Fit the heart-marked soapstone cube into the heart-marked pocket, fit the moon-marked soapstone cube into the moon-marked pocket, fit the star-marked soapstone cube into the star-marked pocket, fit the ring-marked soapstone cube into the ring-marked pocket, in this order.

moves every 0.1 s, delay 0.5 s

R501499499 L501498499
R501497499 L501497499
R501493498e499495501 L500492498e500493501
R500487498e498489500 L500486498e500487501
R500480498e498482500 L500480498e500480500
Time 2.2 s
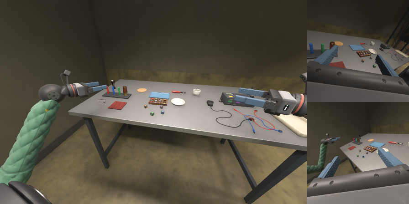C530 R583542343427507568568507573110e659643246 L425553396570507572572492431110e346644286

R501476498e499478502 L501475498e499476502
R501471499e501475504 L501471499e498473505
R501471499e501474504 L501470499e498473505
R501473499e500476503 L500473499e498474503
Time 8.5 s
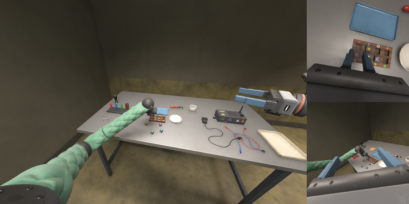C530 R583542342427507568568507573110e659642245 L497641438510585552598500482026e392639346

L500507499
L500506499
L500505499
L500502499
hold
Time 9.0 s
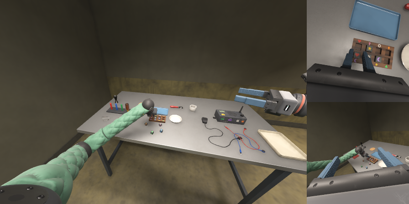C530 R583542342427507568568507573110e658642245 L497643438510585552598500482026e392640346

hold
hold
hold
hold
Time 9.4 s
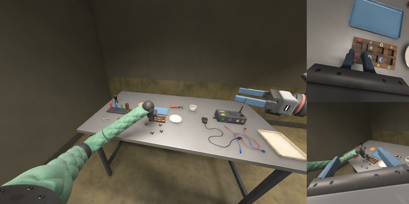C530 R583542342427507568568507573110e659642245 L497647438510585552598500482026e391641345

hold
hold
L500498499500500500484
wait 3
L500498500
L500496500
L500492499
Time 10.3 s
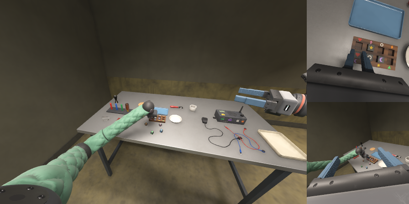C530 R583542342427507568568507573110e659642245 L497647438510585552598500482019e391641345

L500489499
L500487503
L501488510
L502493515
R500499499 L503500515
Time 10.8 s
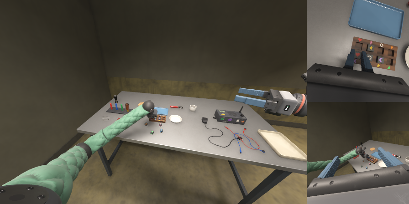C530 R583542342427507568568507573110e659642245 L497646438510585552598500482019e392641345

L502503512
L500503505
hold
hold
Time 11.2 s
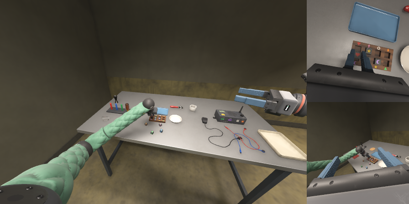C530 R583542342427507568568507573110e659642245 L498642441510585552598500482019e393640347

L500499499500500499500
L500499499
hold
hold
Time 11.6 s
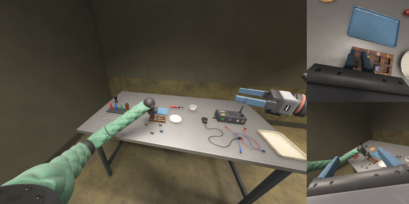C530 R583543342427507568568507573110e658642245 L499644445509585552598500482019e395639349

L500499499
L500501499
L500502499
L500502500
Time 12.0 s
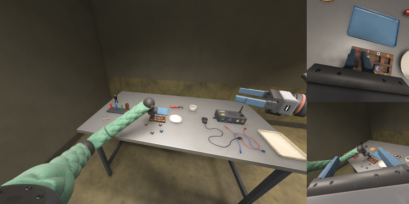C530 R583543342427507568568507573110e659642245 L499644445510585552598499482019e395639348

L500502500
L500504499
L500503499
L499502499
L499501499
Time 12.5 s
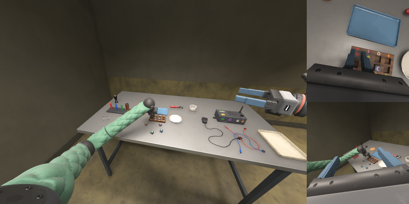C530 R583543342427507568568507573110e659642245 L499645445510585552598499482019e395640348

hold
L500499499
hold
hold
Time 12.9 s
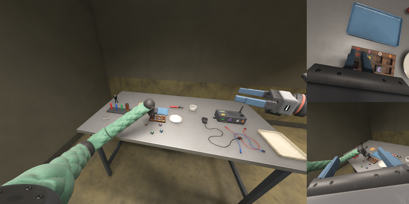C530 R583543342427507568568507573110e659642245 L499647445510585552598499482019e395640348

L500499499500500500510
L500499499500500500507
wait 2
L499495499
L499490499
L503486497
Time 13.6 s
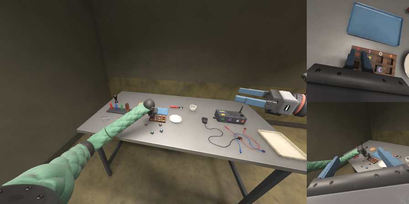C530 R583543342427507568568507573110e659642245 L499647445510585552598500482019e395640348

L511485493
L520488487
L528492482
L530497480e517497511
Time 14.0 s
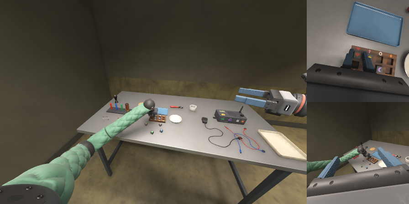C530 R583543342427507568568507573110e658642245 L499647445510585552598500482026e395640347

L525500484e511492511
L517502488
L511503491
L506502494
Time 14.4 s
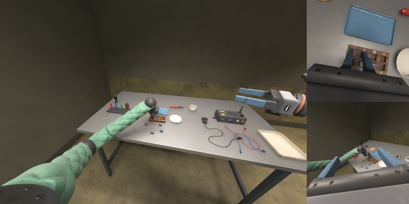C530 R583543342427507568568507573110e659642245 L503642442510585552598499482026e398639350

hold
hold
hold
hold
